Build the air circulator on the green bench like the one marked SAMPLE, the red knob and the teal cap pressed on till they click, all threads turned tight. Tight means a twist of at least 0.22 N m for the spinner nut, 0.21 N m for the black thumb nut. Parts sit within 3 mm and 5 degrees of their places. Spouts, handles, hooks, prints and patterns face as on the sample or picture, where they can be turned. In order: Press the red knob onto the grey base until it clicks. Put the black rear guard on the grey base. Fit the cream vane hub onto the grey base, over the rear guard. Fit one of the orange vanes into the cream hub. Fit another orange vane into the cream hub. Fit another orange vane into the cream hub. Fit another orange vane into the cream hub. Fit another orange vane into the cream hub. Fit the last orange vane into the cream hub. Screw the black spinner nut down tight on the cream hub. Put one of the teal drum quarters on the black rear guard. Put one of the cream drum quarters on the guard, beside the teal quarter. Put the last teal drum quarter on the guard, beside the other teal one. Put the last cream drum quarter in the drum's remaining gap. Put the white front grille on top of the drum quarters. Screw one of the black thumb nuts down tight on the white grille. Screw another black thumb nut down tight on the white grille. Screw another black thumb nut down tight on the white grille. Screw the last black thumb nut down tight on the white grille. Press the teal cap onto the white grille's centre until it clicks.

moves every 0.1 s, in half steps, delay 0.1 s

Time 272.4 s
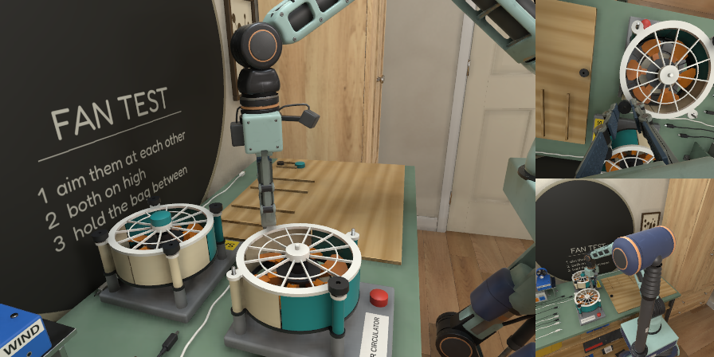C521 R496571394500600501507501400026e572466417

hold
hold
R500500500500520500500
R500500500500544500500
R500502500500574500500
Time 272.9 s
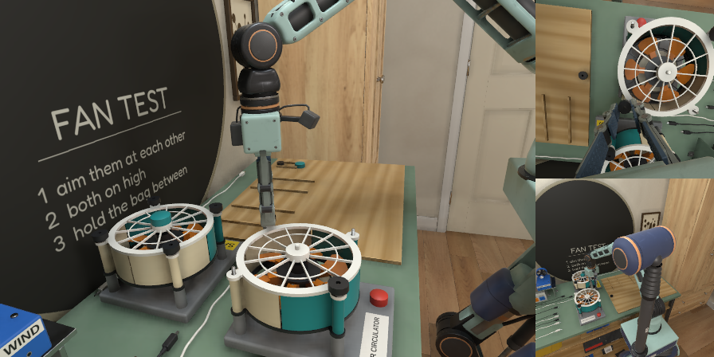C521 R496571394500600501484501401026e573465416

R500502500500600500500
R500502500500612500500
R500502500500612500500
R500502500500614500500
R501502498500614500500
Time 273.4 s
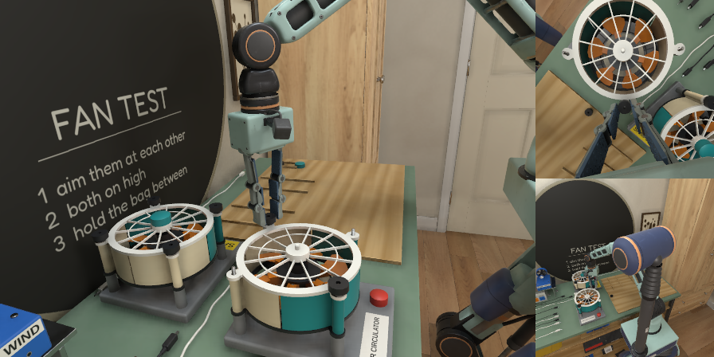C521 R497571394500600500410501457026e573463408

R501502498500614500500
R500502500502614501500
R498502499502614501500
R498502499500616500500
R498502499500614500500
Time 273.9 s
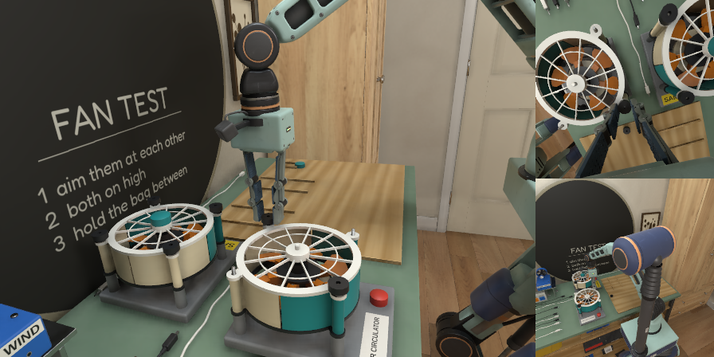C521 R497571394501600500421500561026e574462400

R498502499502614501500
R498502499502614501500e502498462
R498502499502614501500
R498502499502616501500
R497502501502614501500
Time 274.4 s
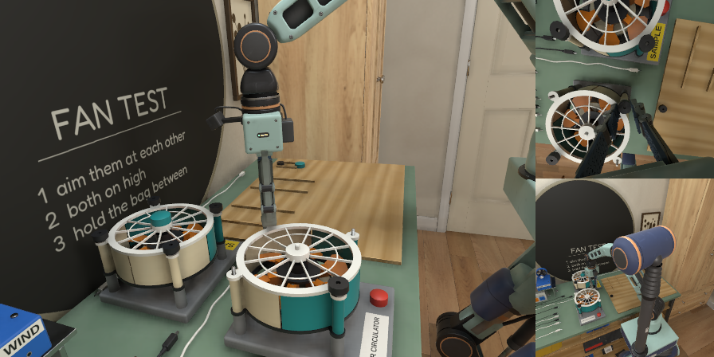C521 R497571394500600500518500598026e574462392

R497502501502616501500
R497502501503614499500
R497502501503614499500
R499502502503616499500
R499502502503614499500
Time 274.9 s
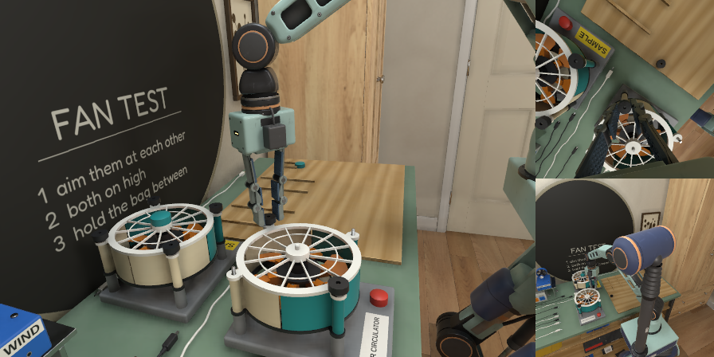C521 R497571394500600499596500528026e574463384

R499502502501614498500
R499502502501614498500
R499502502501616498500
R499502502501618498500
R500502500501616498500
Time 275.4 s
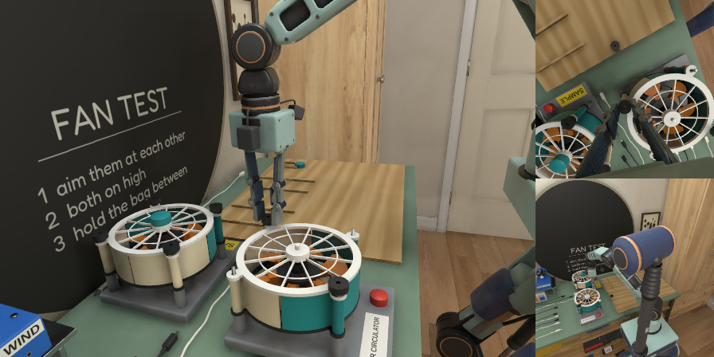C521 R496571394499600499560500420026e574466376

R500502500501614498500e498520461
R500502500501610498500
R500502500501594498500
R500502500500570500500
R500500500500540500500
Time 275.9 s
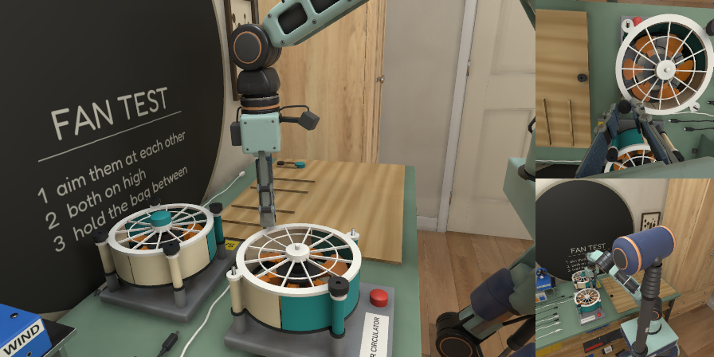C521 R496571394500600499483499401026e574470367

hold
hold
R500500500500500500513
hold
hold
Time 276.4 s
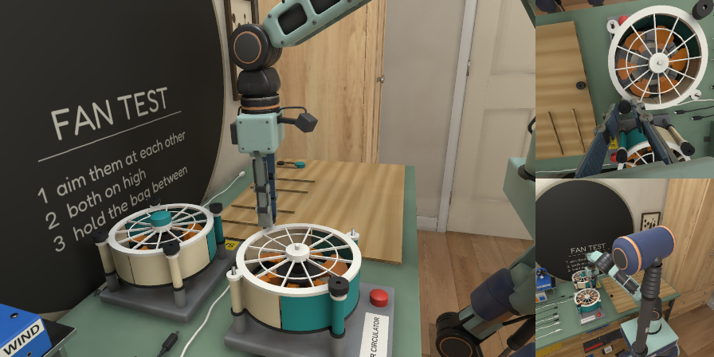C521 R496571394499600499477499403039e574470367

hold
R500500500500496500500
R500500500500480500500
R500500500500458500500
R500500500500426500500
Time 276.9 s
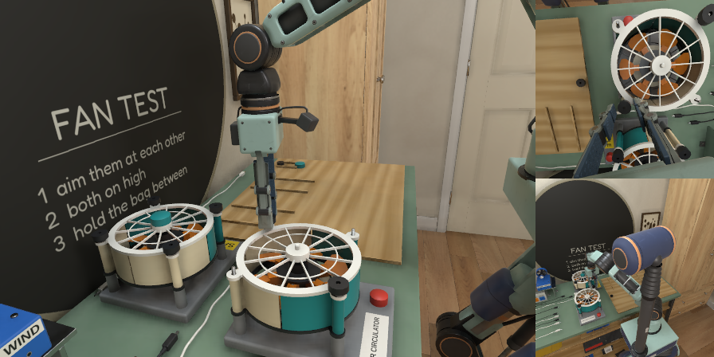C521 R496571394500600499494499400039e574469368

R500502500500400500500
R500500500500388500500
R500500500500386500500
R500500500500384500500
R500500500500386500500
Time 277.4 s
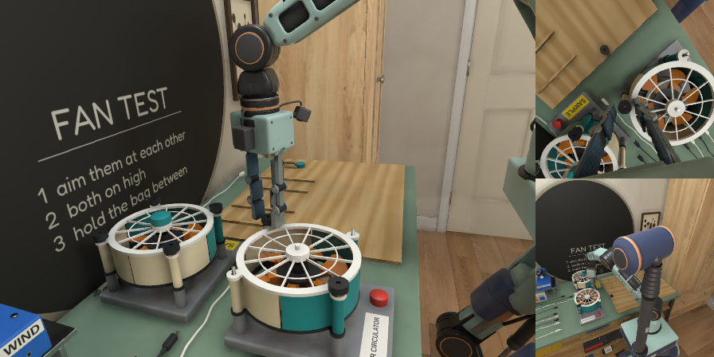C521 R496571394500600500582500443039e574465377

R500500500500386500500
R500500500500386500500
R502500501500384500500e501492526
R502500501498386499500
R500500500498386499500
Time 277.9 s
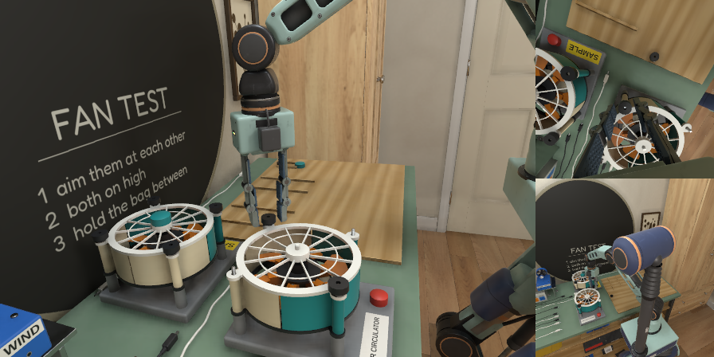C521 R497571394500600500582500557039e574463385

R499498502500386500500
R500500500500386500500
R500500500500386500500
R500500500500384500500
R500500500500384500500
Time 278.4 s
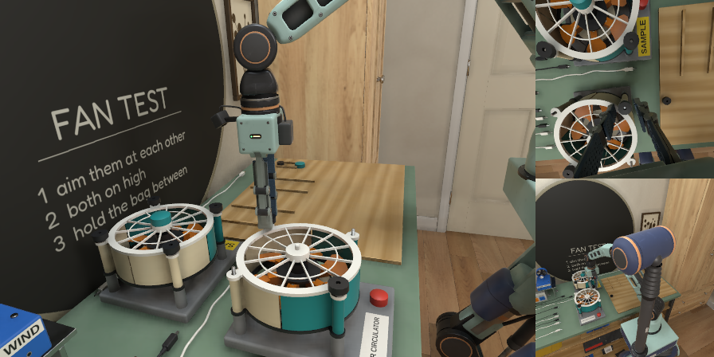C521 R497571394500600500486500599039e574462394

R500500500500386500500
R500500500498386499500
R500500500498386499500
R500500500500386500500e498502522
R500500500500384500500
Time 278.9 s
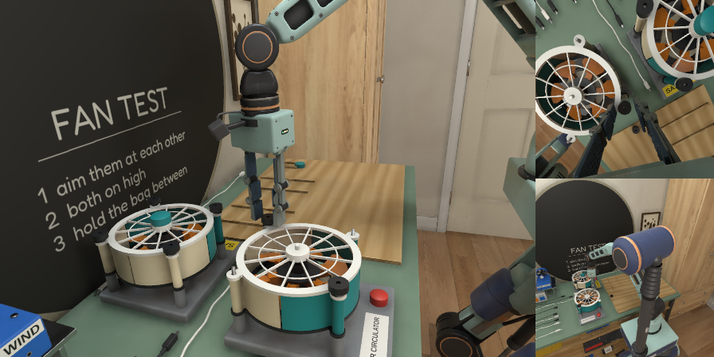C521 R496571394500600500406500533039e574462402

R500500500500384500500
R499502502500384500500
R500502500500384500500
R500500500500386500500
R500498500500386500500
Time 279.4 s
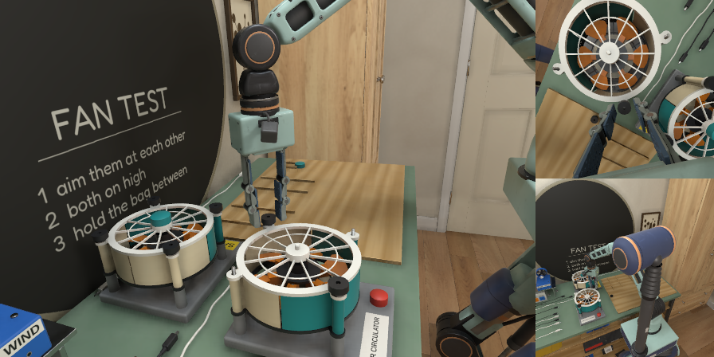C521 R496571394500600501420501440039e573464410

R500500500500384500500
R500500500498386499500
R500500500498404499500
R500500500499428502460
R500502500500460500500
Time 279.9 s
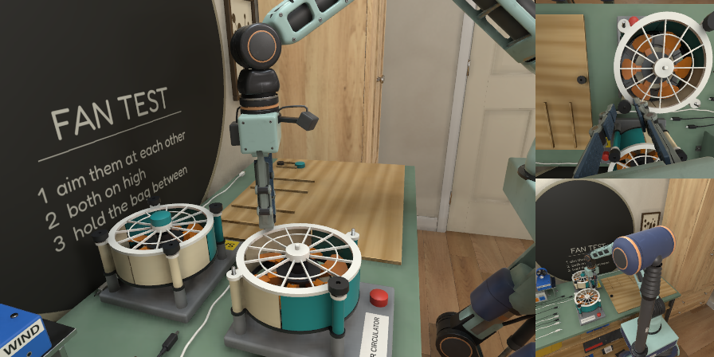C521 R497571394500600500506500400035e572466418

R500500500
R500500500500498500500
hold
hold
hold
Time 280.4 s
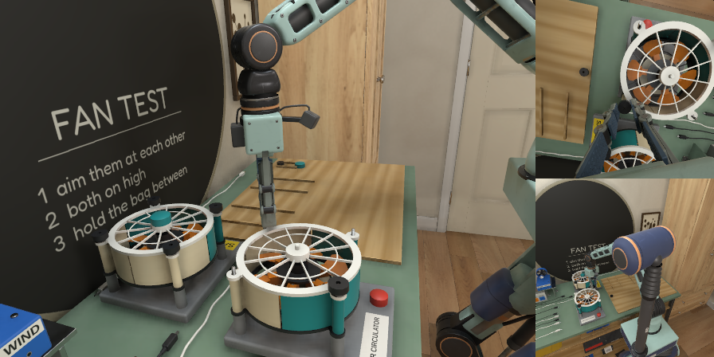C521 R496572394500600501509501400026e572466418

hold
R500500500500520500500
R500500500500546500500
R500500500500574500500
R500500500500598500500
R500500500500612500500
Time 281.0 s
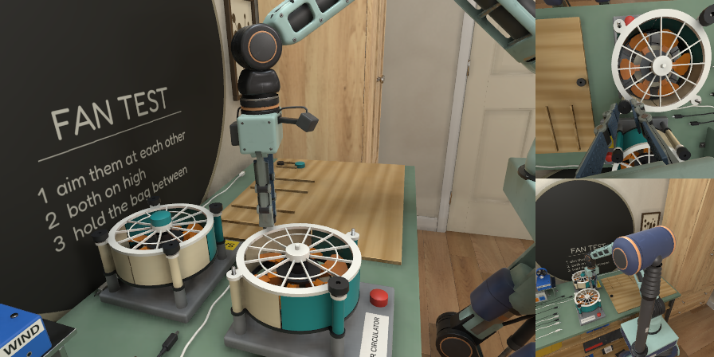C521 R496572394500600501466501406026e573465414

R500500500500614500500
R500500500500616500500e505490461
R500500500502614501500
R500500500502614501500
R498500499500616500500
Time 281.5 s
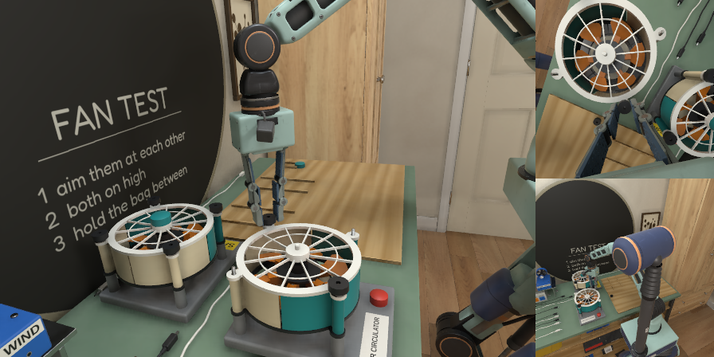C521 R497571394500600500401500487026e574462404

R498500499500614500500
R498500499502614501500
R498500499500614500500
R498500499500616500500
R498500499500614500500
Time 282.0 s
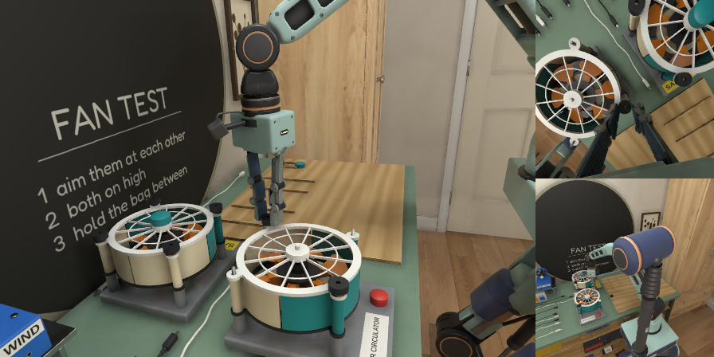C521 R497571394500600500443500582026e574462397

R498500499500614500500
R498500499500616500500
R498500499500616500500
R497500501500616500500
R497500501500616500500
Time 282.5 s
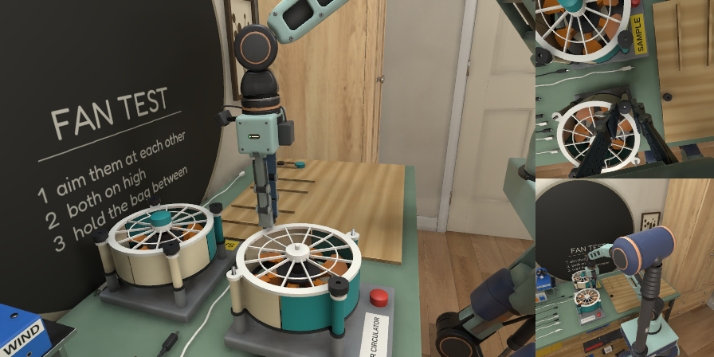C521 R497571394500600500557500582026e574462389

R497500501500614500500
R499500502502614501500
R499500502503616499500
R499500502501614498500
R499500502500614500500e498512461
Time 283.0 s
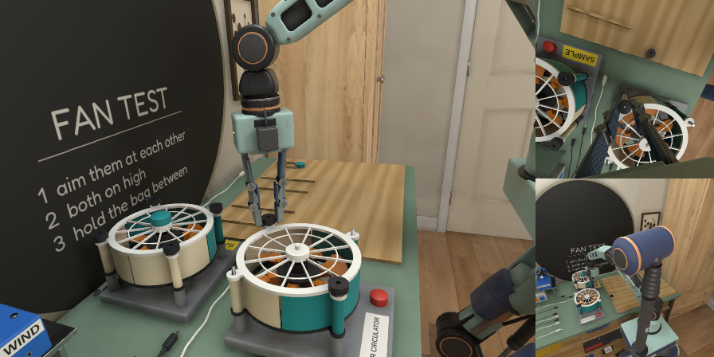C521 R497571394500600500600500497026e574464381

R499500502501614498500
R499500502501616498500
R500500500501614498500
R500500500500616500500
R500500500500612500500
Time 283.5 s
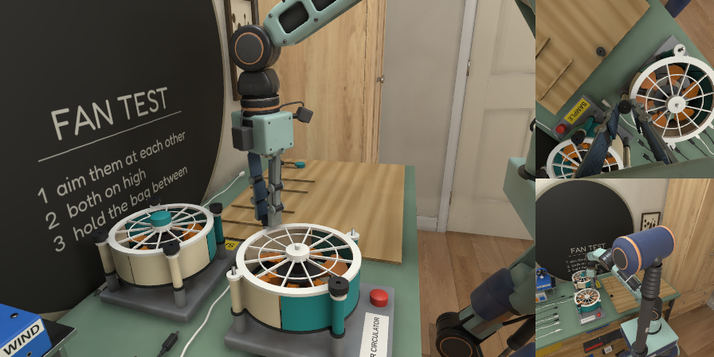C521 R496571394500600499543499410026e574468371

R500500500500594500500
R500500500500570500500
R500500500500540500500
hold
hold
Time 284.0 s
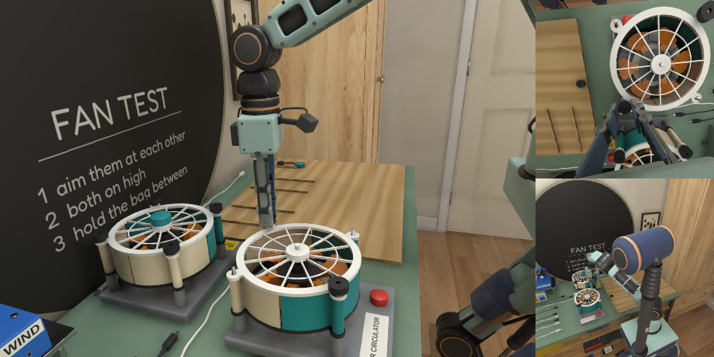C521 R496571394500600499479499402026e574470367

R500500500500500500512
hold
hold
hold
R500500500500496500500
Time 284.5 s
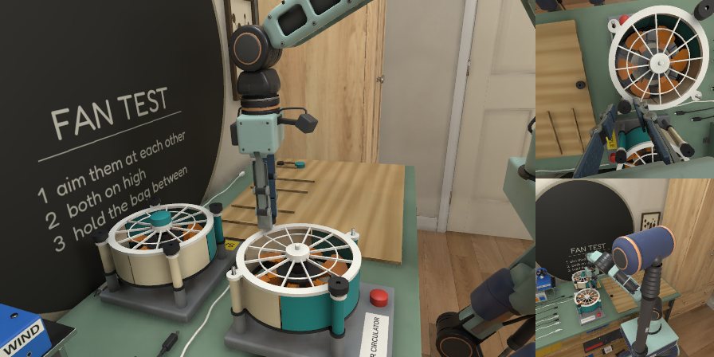C521 R496571394499600499479499402038e574470367

R500500500500478500500
R500500500500456500500
R500500500500428500500
R500500500500402500500
R502500501500388500500
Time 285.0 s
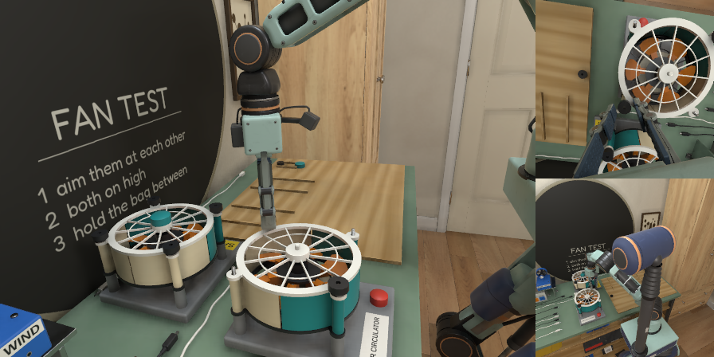C521 R496571394500600499521499402038e574468371

R500500500500384500500
R500500500500386500500
R500498500500386500500
R502500501500384500500
R500500500500386500500
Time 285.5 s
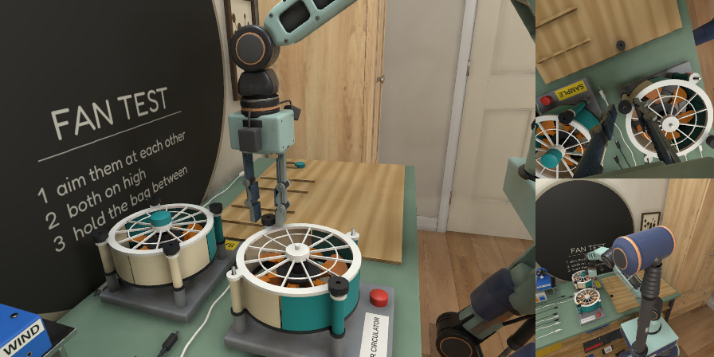C521 R496571394500600500599500486038e574464381

R500500500500386500500
R500500500500384500500e499496525
R500500500498386499500
R500500500498386499500
R499500502500384500500
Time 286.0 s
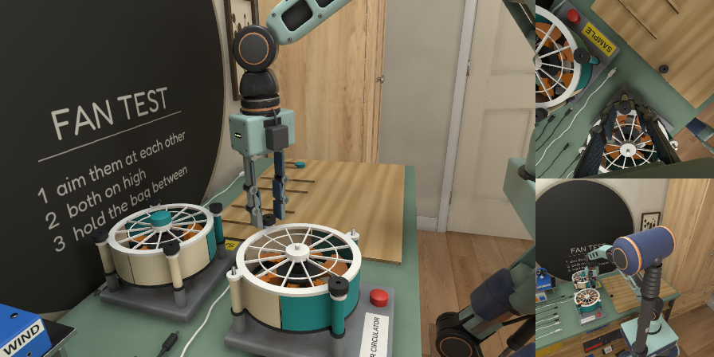C521 R496571394500600500567500575038e574462389

R500500500500384500500
R500500500500388500500
R500500500500384500500
R500500500500386500500
R500500500500384500500
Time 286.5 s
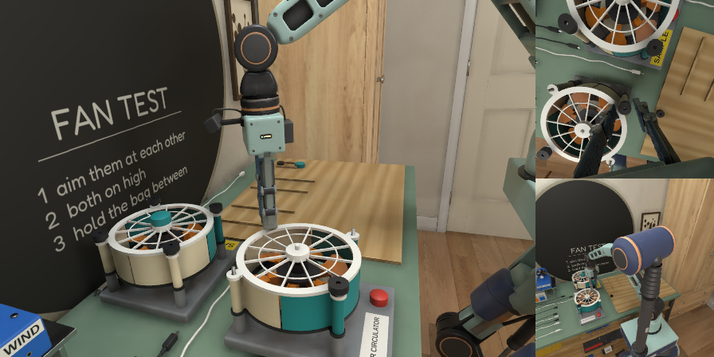C521 R496572394500600500453500588038e574462397

R500500500500386500500
R500500500498384499500
R500500500498384499500
R502500501500384500500e498502522
R501500498500386500500
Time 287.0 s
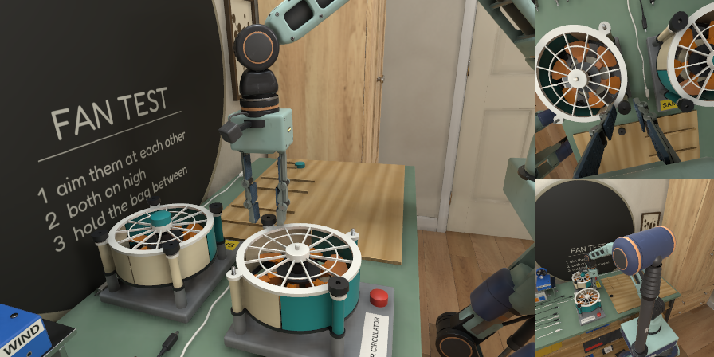C521 R496572394500600500400500509038e574463405

R501500498500386500500
R499502502500384500500
R499500502500386500500
R500500500500386500500
R500500500500388500500
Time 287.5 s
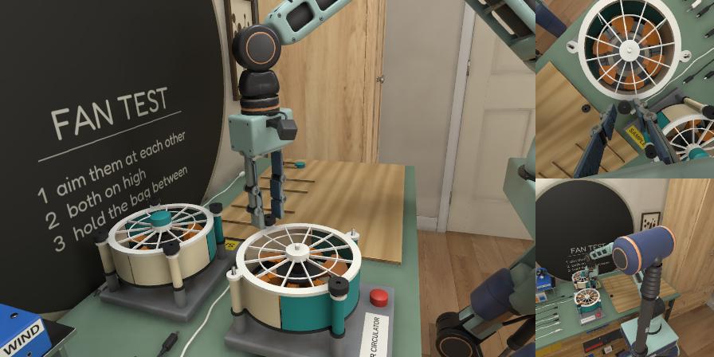C521 R497572394500600501455501410038e573465413

R500500500497406501500
R500500500497432501461
R500500500500462500500
hold
R500500500
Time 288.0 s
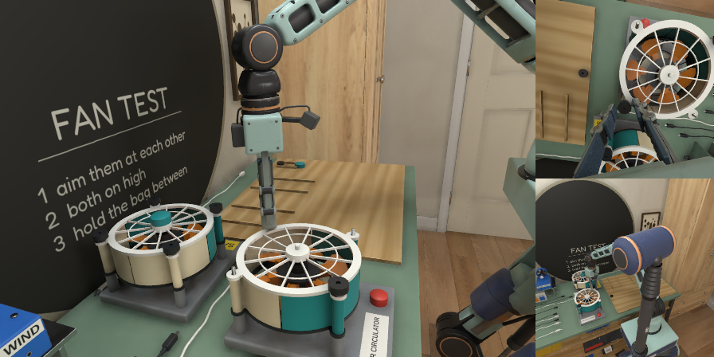C521 R496572394500600500509500400027e572466418

hold
hold
hold
hold
R500500500500520500500
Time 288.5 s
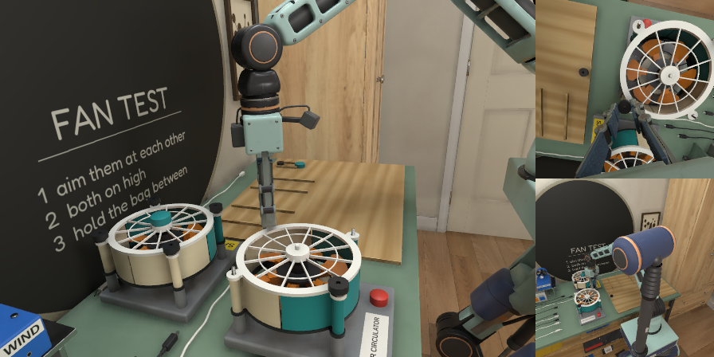C521 R496572394500600500508500400025e572466418

R500500500500544500500
R500500500500574500500
R500500500500600500500
R500500500500612500500
R500502500500612500500
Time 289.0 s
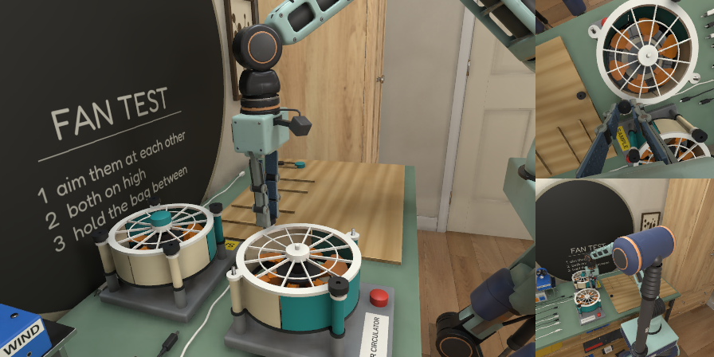C521 R496572394500600500438500421025e573464412

R501502498500616500500
R501502498500616500500
R501502498501614498500
R498502499501614498500
R498502499500614500500
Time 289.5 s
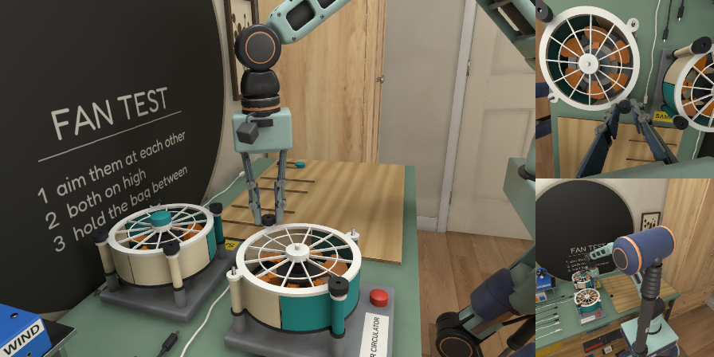C521 R497572394500600500405500530025e574462404

R498502499500614500500
R498502499500616500500
R498502499500616500500e499500462
R498502499500616500500
R498502499501616498500
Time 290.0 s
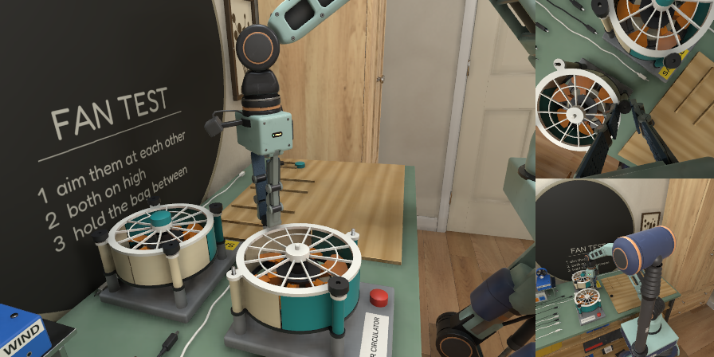C521 R497572394500600500483500599025e574462395

R498502499501616498500
R497500501500616500500
R497500501500614500500
R497502501502616501500
R497502501502616501500
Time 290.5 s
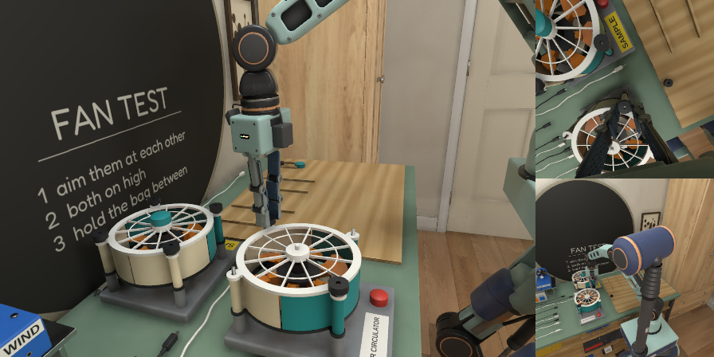C521 R497572394500600499581500559025e574463387

R499502502502616501500
R499500502502614501500
R499500502501616498500
R499500502501616498500
R499500502503614499500
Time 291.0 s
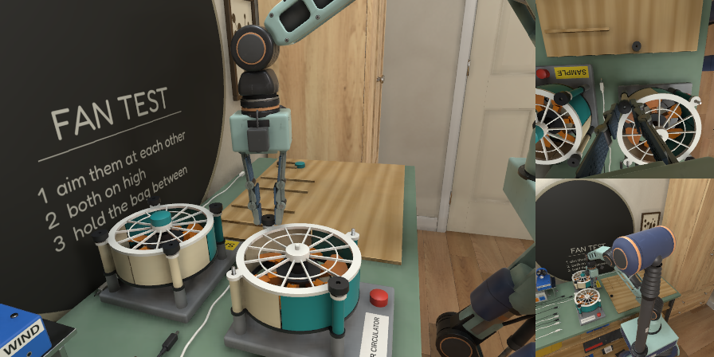C521 R496572394500600499594500465025e574465379

R499500502503616499500
R500500500500616500500
R500500500500616500500e500518461
R500500500500616500500
R500500500503598499500
